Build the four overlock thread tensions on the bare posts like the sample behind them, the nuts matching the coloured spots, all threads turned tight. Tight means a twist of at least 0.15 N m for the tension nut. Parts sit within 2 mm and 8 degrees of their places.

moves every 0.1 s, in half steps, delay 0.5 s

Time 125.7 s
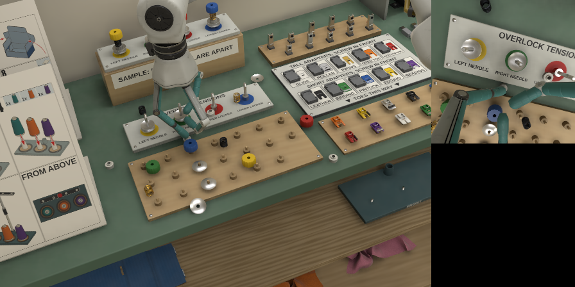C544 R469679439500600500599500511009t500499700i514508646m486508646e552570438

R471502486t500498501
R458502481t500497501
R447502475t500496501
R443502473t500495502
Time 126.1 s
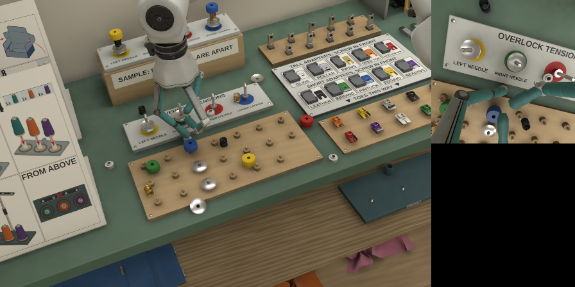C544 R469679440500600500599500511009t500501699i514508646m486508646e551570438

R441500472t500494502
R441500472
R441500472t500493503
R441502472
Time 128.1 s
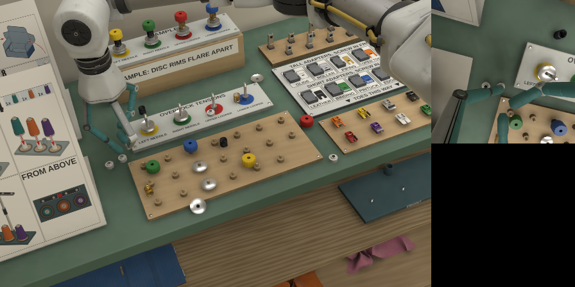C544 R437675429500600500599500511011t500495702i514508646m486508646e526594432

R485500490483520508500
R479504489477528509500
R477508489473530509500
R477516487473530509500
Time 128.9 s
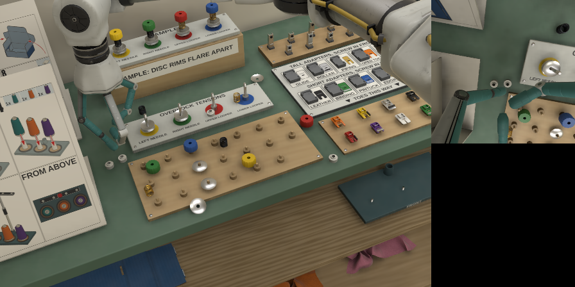C544 R434673427496599490600504500008t500500700i514508646m486508646e527593432

hold
hold
R504498499
R504502499
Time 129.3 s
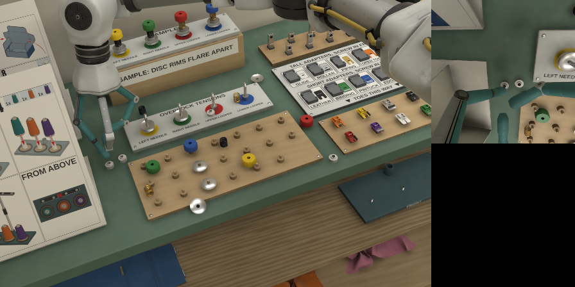C544 R430676425490597478599506485008t500500700i514508646m486508646e526596432

R504506497
R504510497
R502510496
R502510498
R502508498
R504506499
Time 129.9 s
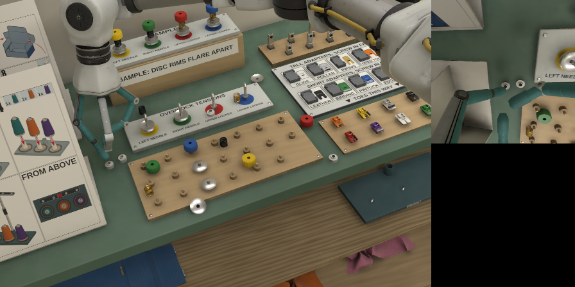C544 R429676425490597478599507484008t500500700i514508646m486508646e526596432

R504504499
R504504499
R502506498
R502496498
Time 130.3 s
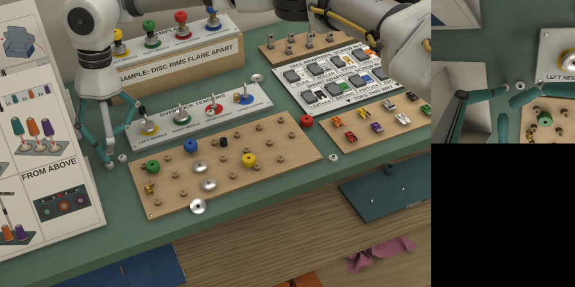C544 R430678424490597478599507484008t500500700i514508646m486508646e526596431

hold
hold
Rt500499501
hold
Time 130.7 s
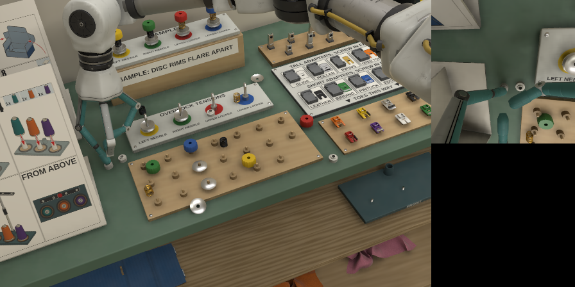C544 R429679424490597478598507484009t500501699i514508646m486508646e526597431

Rt500499500
hold
R502500498t500499500
hold
R504502497
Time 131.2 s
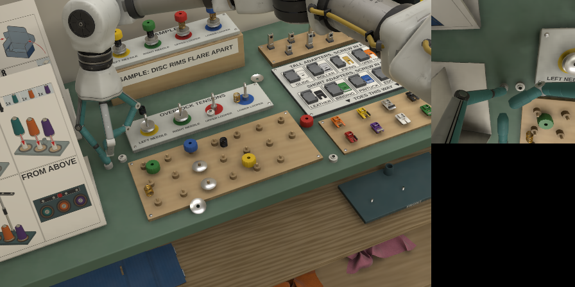C544 R430679424490597478599507484008t500500700i514508646m486508646e526597431

R504504497
R502496498
R502496498
hold
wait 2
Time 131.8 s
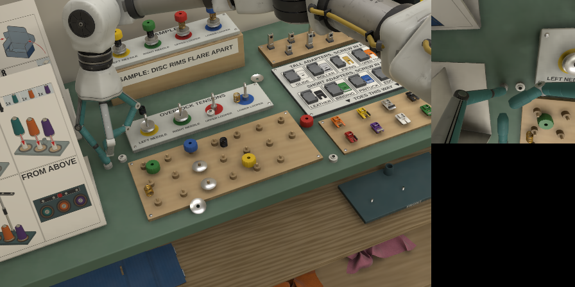C544 R429679424490597478598507484008t500500700i514508646m486508646e526597431

hold
R504500499
hold
R501500506
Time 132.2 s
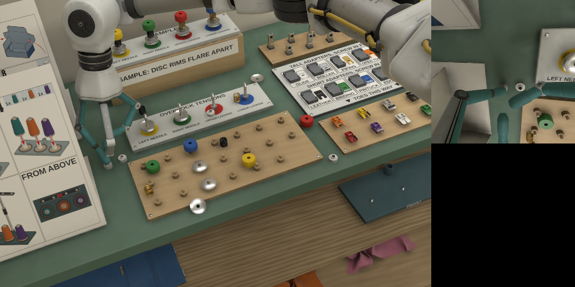C544 R429679424490597478599507484008t500500700i514508646m486508646e526597431

R498500516
R497500526
R496500532
R500500534500500500500
R504500535
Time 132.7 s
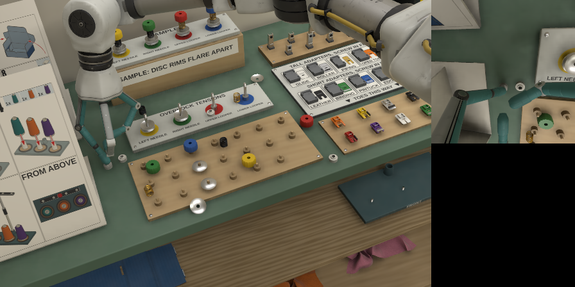C544 R430679424490597478598507484008t500500700i514508646m486508646e526597431

R506500533
R506500531
R505500521
R505498511t500498501
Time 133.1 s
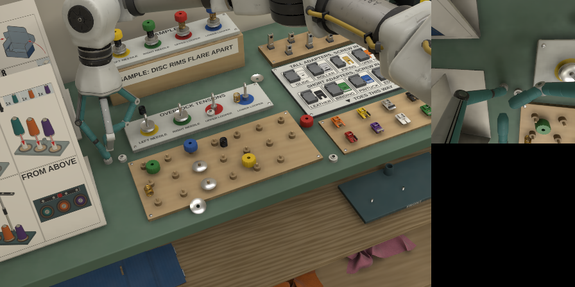C544 R429679429490597478599507484008t500501699i514508646m486508646e525598431

R505486505
R505470505
R505458505
R505454505t500501500
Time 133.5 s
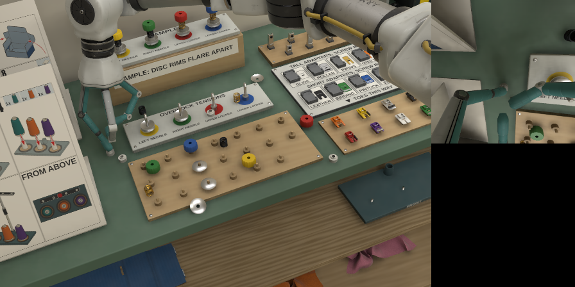C544 R429679434490597477599506484008t500501699i514508646m486508646e524598430

R506466503
hold
R504492499
hold
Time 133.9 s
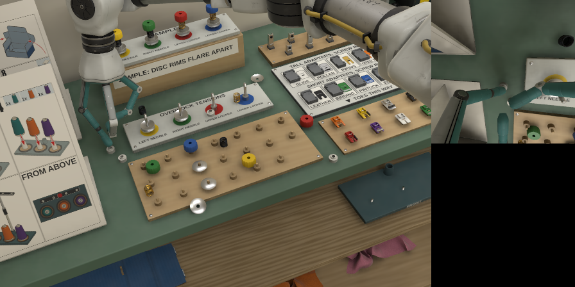C544 R429677436490597478599506484009t500499700i514508646m486508646e524598430

hold
hold
Ri500500501
Rt500486504i505503515m495503515
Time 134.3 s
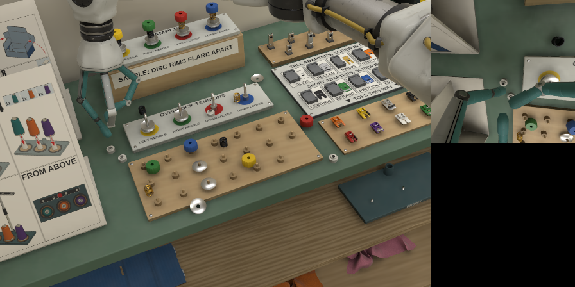C544 R430672437490597478599506484008t500500700i514508646m486508646e525596431

Rt500455508i525514541m475514541
Rt500426503i551530549m448530549
Rt500429495i559534532m441535532
Rt500453491m461523510
Ri517510500m484510500
hold
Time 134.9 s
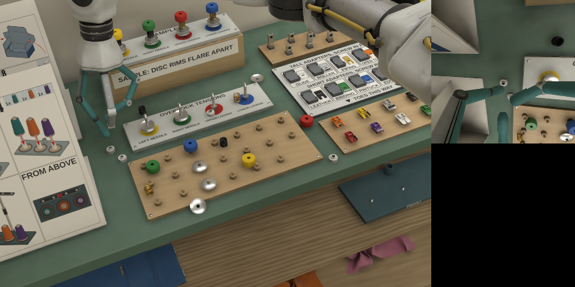C544 R430672437490597478599506484021t500490703i518510657m483510658e525596431

hold
Rt500503500i497498500m502498500
R504496499t500509500i492495500m507495500
R508494499500502500500t500513500i489494500m510494500
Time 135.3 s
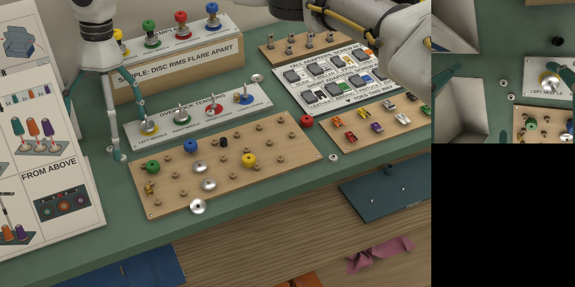C544 R430672437490597478599506484174t500407700i581547700m419547700e525596431

R510492501t500512500i490494500m510494500
R514490502500504498500t500512500i490494500m510494500
R516488502500506498500t500512500i490494500m510494500
R518488502502506498500t500512500i490494500m510494500
R520486504502508498500t500512500i490494500m510494500
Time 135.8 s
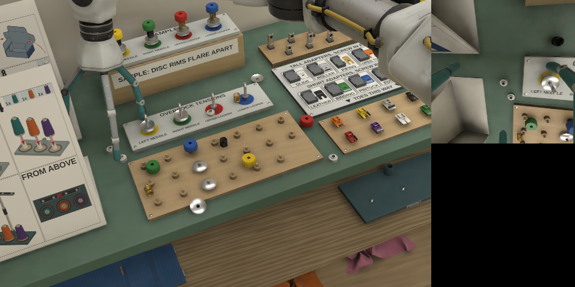C544 R430672437490597478599506484165t500411699i577544700m422545700e525596431

R524484505502508498500t500512500i490494500m510494500
R528482505502510496500t500512500i490494500m510494500
R533482508502514496500t500512500i489494500m510494500
R541484511503516494500t500512500i489494500m510494500
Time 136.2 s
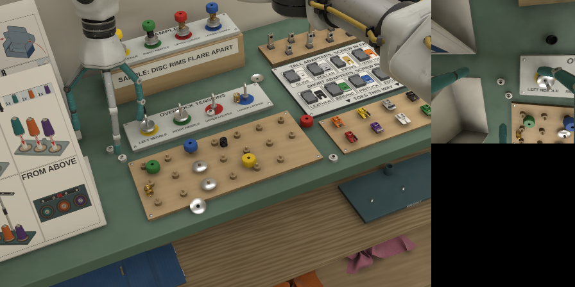C544 R432671437491597478598505481133t500428699i563536700m436537700e526595432

R547484514503518494500t500512500i489494500m510494500
R551484514505520493500t500512500i489494500m511494500
R555484515505522493500t500512500i499502500m511494500
R558486517505524493500t500512500m511494500
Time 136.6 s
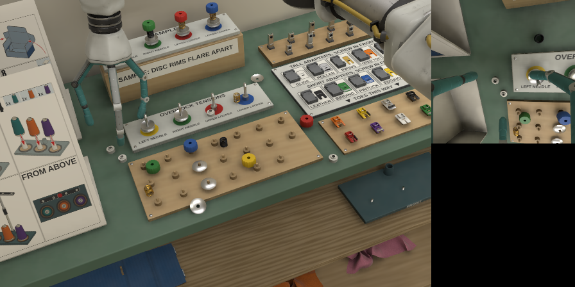C544 R435669439491598480597504476102t500444699i550529699m449529700e530592433

R562490518505526493500t500512500m511494500
R566492520507528493500t500512500m511494500
R570494521507530493500t500505500m511494500
R572496523507532493500t500505500m505497500
